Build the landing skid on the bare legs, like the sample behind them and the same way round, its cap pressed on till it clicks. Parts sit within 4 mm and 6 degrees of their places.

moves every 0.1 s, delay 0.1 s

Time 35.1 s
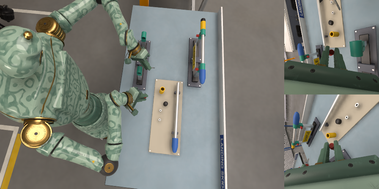C573 R498721322566570526447568450014e461698237 L503714365556574463447566553014e435670447

R478488527521521509500 L473509560520515485500
R479490526521522509500 L473515558519514487500
R480492525521522509500 L474521555518513489500
R481494525521522509500 L474525553518513490500
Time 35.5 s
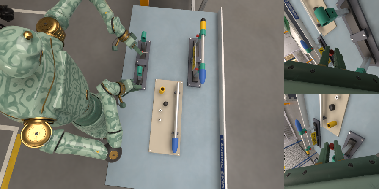C573 R491717332566571526430570486014e463702250 L493719387563571469471558576014e409672460

R482497525521523509500 L475527552518513491500
R482499525521524509500 L477525551519513491500
R483502525521524508500 L482523547522513490500
R483506525522525508500 L487519542523513490500
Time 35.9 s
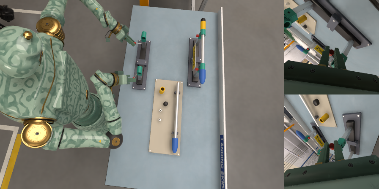C573 R482716344565571526425555537014e462707265 L483731411569568477498534594014e388671463

R484509525523527508500 L494511529519510492500
R484512525525529509500 L499504516513506495500e493501499
R486515525526530509500 L501501506507503497500e498503500
R487518524527531509500 Le500502500
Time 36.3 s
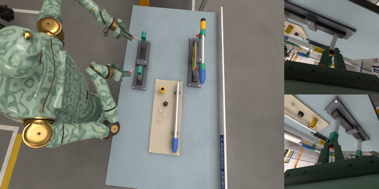C573 R476722355566571523445525580014e454717280 L481734420573566483510513599014e383671462

R489519521528532508500 L500499499
R491520517528532508500e473518516
R496520511527530507500e478515508
R500520505525526507500e484513500
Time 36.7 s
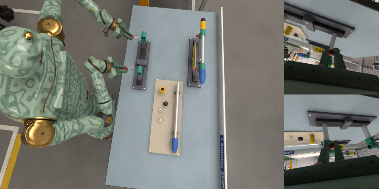C573 R473730362568571520488484598014e443725287 L481734420573566483511513599014e383671462

R504517499519520505500e490511495
R505511496513513503500e495507493
R503505497507506502500e498503495
R501502498502502501500e500501498
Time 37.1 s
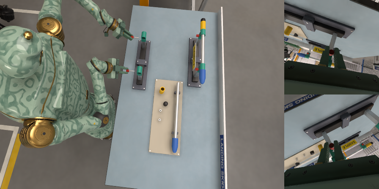C573 R474735362568570521509464593014e440728286 L481734419573566483511513599014e383671462

R500500499
hold
R500499500
R502499500 L502500499
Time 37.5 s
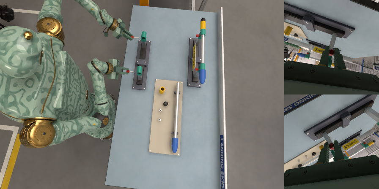C573 R474735362568571520510464593014e440728286 L481734420573566483511513599014e383671462

R504498499 L504500499
R506498499 L506500499
R506499499 L506500499
R505499499 L505500499
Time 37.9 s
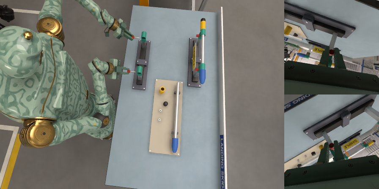C573 R476734362568571520510464593014e441728285 L483734419573566483511513599014e386671462

R505499499 L505499499
R505499499 L505499499
R505500499 L505499499
R505500499 L505499499
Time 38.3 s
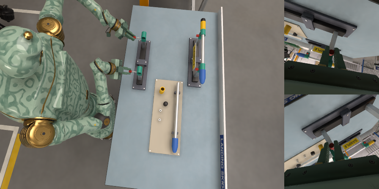C573 R478734361568570520510464593014e442727284 L486734419573566483511513599014e388672463

R506500499 L505500499
R506500500 L505500499
R505500499 L505500499
R505499499 L506499498
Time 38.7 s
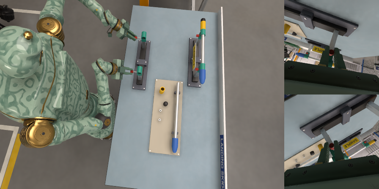C573 R481734361568570520510464593014e444726284 L488734419573566484510513599014e390672463

R505499499 L506499498
R505500499 L505499498
R505500499e506495497 L505500498
R506499499 L505500498
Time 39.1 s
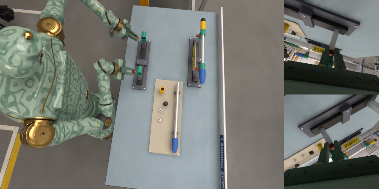C573 R483734361568570520510464593014e445725283 L490734419573566484510513599014e392673462

R506499499 L505500498
R505500499 L505499498
R505500499 L505499498
R505499499 L506499498
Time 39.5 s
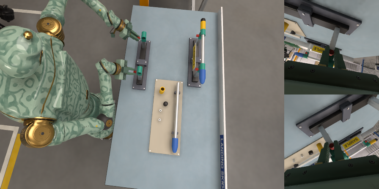C573 R486734361568570520510464593014e447723282 L493734418573566484510513599014e395673462

R505499499 L505499498
L503499499
hold
hold
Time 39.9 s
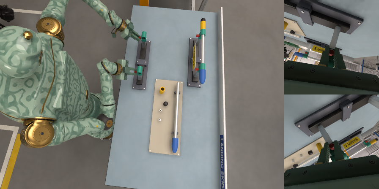C573 R487734361568571520510464593014e447723282 L494734418573566484510513599014e396673462

L500500499
hold
hold
L501500499
hold
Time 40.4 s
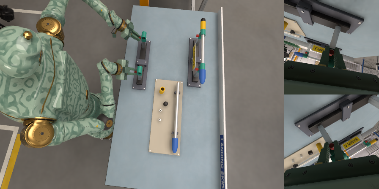C573 R487734361568571520510464593014e447723282 L494734418574566484510513599014e396673462

hold
hold
R500500500500500500500
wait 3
R500500499500500500540 L500499499500500499539
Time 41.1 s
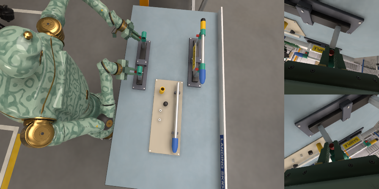C573 R487734361568571520510464593014e447723282 L494734418573566484510513599014e396673462

R500500499500500500540
R500499500500500500532
R500499500 L500500500
R499498500 L499499500
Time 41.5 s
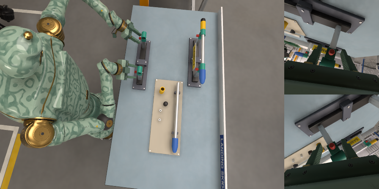C573 R487734360568571520510464593055e447723282 L495734418574565484510513599053e396673462

R497496498500500499500 L495496501
R493491497 L490491502
R486485495 L485486503
R485482491499499500500 L484482500502502500500
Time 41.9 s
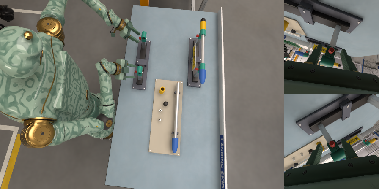C573 R484731359568570520510464593055e445725283 L491731419574565484510513599053e391672462

R492483480496495500500e498505492 L489479492508506499500
R503486467493489501500e507501476 L498477480516510498500
R516489453489483502500e515496458 L509477468524514497500
R525491446487480502500e520489446 L517476461529518496500
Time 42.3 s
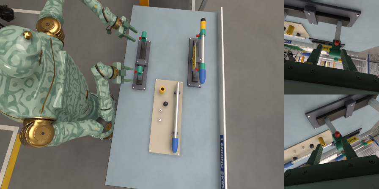C573 R484725347564573523496473596055e447725274 L489722411574566488524491597053e394672462

R528494445487479502500 L520477459531519496500
R527495446488479502500 L521478458532519497500
R526496448488480501500 L522479456532520498500
R526497451490481501500 L522481455533520499500e566490473
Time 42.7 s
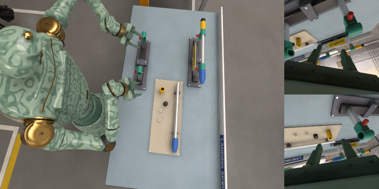C573 R495723324554579528467490594055e452719249 L498713394575566497548449571053e419672456

R525499453491482501500 L522485455533519499500
R524501454492482500500 L521489455534519500500
R523502454493482498500 L520495454534520502500
R522504455494482498500e486496471 L520501453534519503500
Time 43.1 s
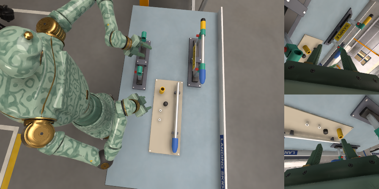C573 R506723304546583532443501582055e449714232 L507708375575565508563425522053e445667439

R522506456494483497500e486498476 L519507452534519504500
R523507457495483496500e487499479 L517514452534518506500
R522509458496483495500 L515521453532517507500
R521510458497484494500 L514528454531516507500
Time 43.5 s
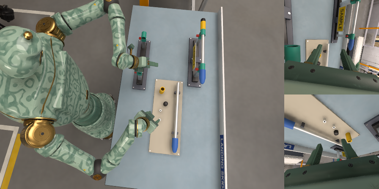C573 R517727284542583538422510562055e444713223 L516715352574564522567436461053e461664413

R520511459498485493500 L512534457530515508500
R521512460498485493500 L511537460530515510500
R520514461499485492500 L511539464529515511500
R520515462499485491500 L511539471527514511500
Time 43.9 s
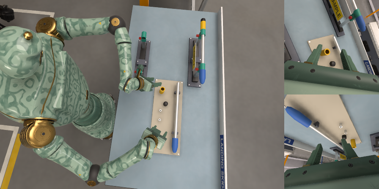C573 R525732269541580545413518546055e439713218 L521729337571562533562466429053e467671385

R519516463499486490500e497505502 L509538482524512511500
R520515465500486489500 L507534491520510509500
R519516467500485489500 L505524500513507506500
R519515470499486489500 L502515504506504504500
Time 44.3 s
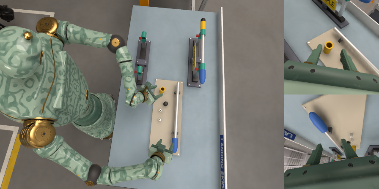C573 R533739253541573554409531526055e440714219 L524742332569560541553498415053e465680372

R517514476499486489500 L501507504502502501500
R513511485499488491500
R507507496499492495500
R502503502499496497500
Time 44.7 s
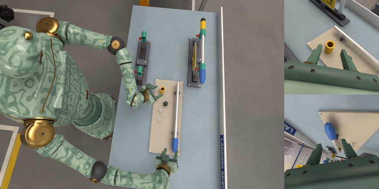C573 R539744246540569561410542511055e445712223 L524744333569559541551500414053e465681372

R500501503 L499500501
hold
hold
R502503504 L503505503
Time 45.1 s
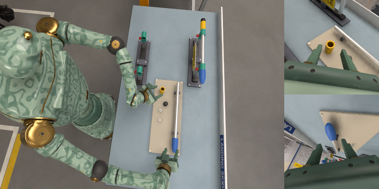C573 R539745246540569561411544509055e445712224 L524744333569559541551500414053e465681372

R505508508 L507511506
R509515513500500501500 L513517511499499501500
R511521517 L516521513
R512523519 L514519511
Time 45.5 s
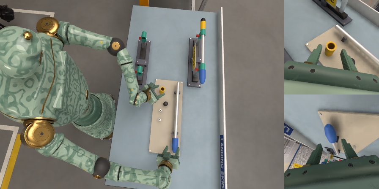C573 R543752252539569561410543509055e449712229 L530752337568561542552500415053e464686372

R512522518 L509513507
R510517514 L504506504
R507511510500501500500
R503505505
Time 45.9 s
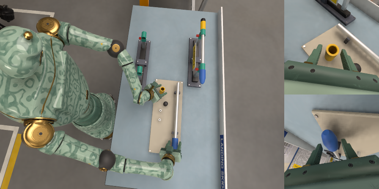C573 R547759258539569561410543510055e455709236 L532755339568561541552500415053e464688372

hold
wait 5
R499499500
hold
hold
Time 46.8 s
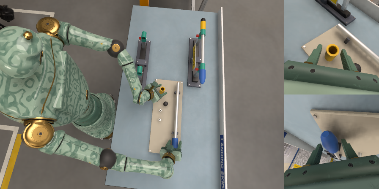C573 R547759258540569561410543510055e455710236 L532754339568561541552500415053e464688372

R500499500500500500460 L499499500500500500460
R500499500500500500460 L499499500500500500460
R499499501500500500463 L500500500500500500467
L500500500
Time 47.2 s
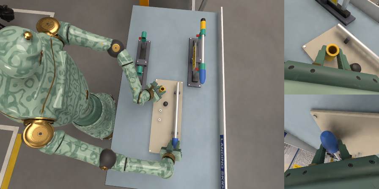C573 R547759258539569561410543510035e455710236 L532754339568561541552500415030e464688372

R500499500 L499499500
R500498500 L499496500
R500496500 L500491500
R500493500 L500483500
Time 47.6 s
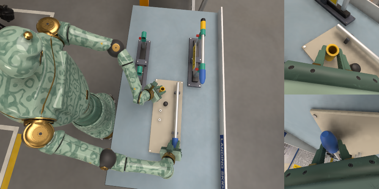C573 R547758258539569560410543510035e455710236 L532753339568561541552500415030e464687372

R499491500 L500477500
R499488500 L499473500e504481506
R497486499501499500500 L499469502499500500500e505477510
R489482497501499502500 L496460510495500501500e505470528
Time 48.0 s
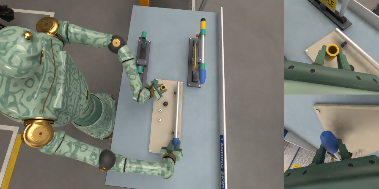C573 R547754258539569561410543509035e454710235 L532742339568561541552499414030e466680376

R479480494502498504500 L491454520489500503500e504465545
R469479492502497506500 L485454532483500505500e498463563
R462481490502497507500 L481459541479499507500
R459483489502496508500 L479463546477498509500
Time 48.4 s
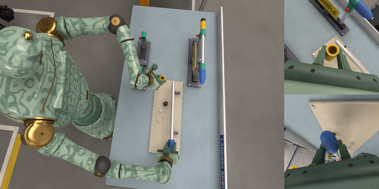C573 R533745254531571563406534507035e446713225 L525722353563575522553480417030e465665401

R459484488502496509500 L477467548476497511500
R459485488502496509500 L475471550475496512500
R458485488502497508500 L473473551475495512500
R458485488501497508500 L471476553476494512500
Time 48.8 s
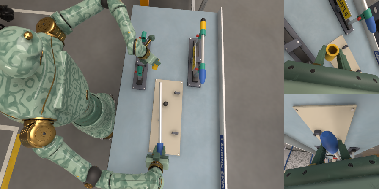C573 R518740249520573565403524504035e435713214 L516711371551586500560464429030e450661432

R458485489501497508500 L469479554477493511500
R458485489501497507500 L468484555478491510500
R458485489500498507500 L466488556479491510500
R459486489500498507500 L464492556480491508500
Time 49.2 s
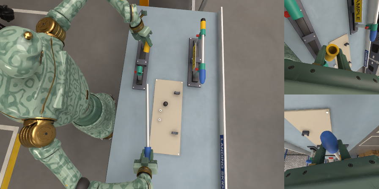C573 R500734245511575566401514500035e424708202 L503703394539589476573454450030e426663453

R460486489500498507500 L464496557480490507500
R464487490500498506500 L463500557482490506500
R469488491500498506500e479483485 L462503557483490505500
R474491493500498505500 L461506556483490505500
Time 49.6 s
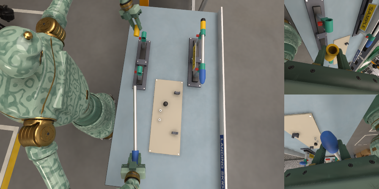C573 R485729240503576565400505498035e413700194 L488703417537583458583450474030e399668462

R480492495500499504500 L461507555483491505500
R486494497500499504500 L462508550484491507500
R492496497 L465509543485492508500
R497498498 L474509528489494507500e479504498
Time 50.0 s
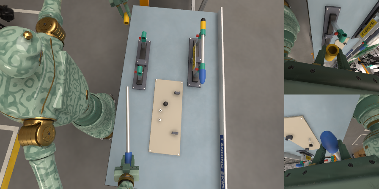C573 R479727239498576565400500497035e409695191 L472706438537574444589454497030e381669462

R499499499501500501500 L484507515494496505500e488505500
L493504506
L498501502499499501500
hold
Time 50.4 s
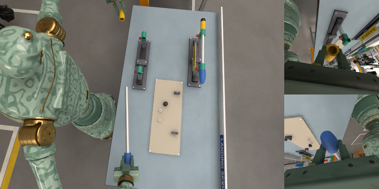C573 R479727239497576565400499496035e409695191 L468708442535573441591458503030e378671462

hold
B500501499
L499500500 B504508495
B511520486
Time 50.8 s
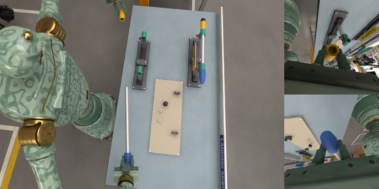C573 R478727239498576565400500497035e409695192 L469707442535573441591458503030e379671463

B519533477
B524542470
B527546467
B526545468
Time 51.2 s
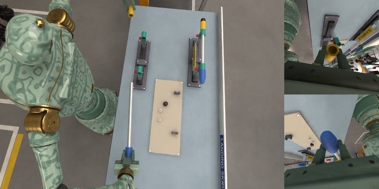C573 R481727250504576565400500506035e407695207 L491708453530573438591458494030e399671479

B521538473
B515527481
B507514491
hold
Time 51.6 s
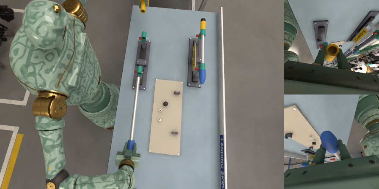C573 R483727255507576564401499511035e407695217 L502708457526573436590458490030e415671489

hold
hold
hold
hold
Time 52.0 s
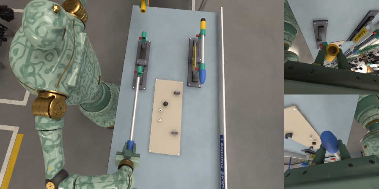C573 R482727254507576565401499511035e407695217 L501708457527573437590458490030e414671490

R499499500
hold
hold
hold
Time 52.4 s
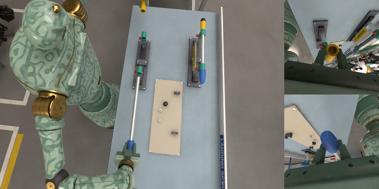C573 R482727254507576565401499511035e407695217 L501708457527573437590458490030e414671490

hold
R499500502
R499500504
R500500506
R500500506
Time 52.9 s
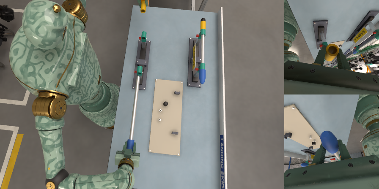C573 R482727256507576565401499511035e407695217 L501708457527573437590458490030e414671490

R500500506
R500500505
R500499505
R500499506501500500500
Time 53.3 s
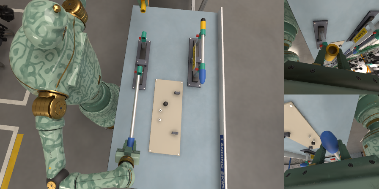C573 R482727258507576565401500511035e407696218 L501708457527573437590458490030e414671490

R500499506
R500499506
R500499506
R500499506
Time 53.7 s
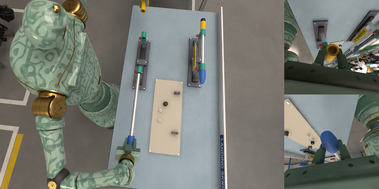C573 R482727261507576565401499511035e408697218 L501708457527573437590458490030e414671490

R501499505
R501500505
hold
R499499501
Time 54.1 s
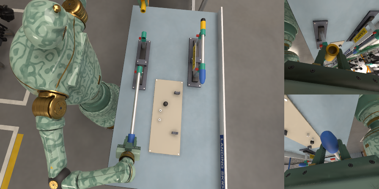C573 R483727263507576565401499511035e408697218 L501708457527573437590458490030e414671490

hold
hold
hold
R501499509 L500502500
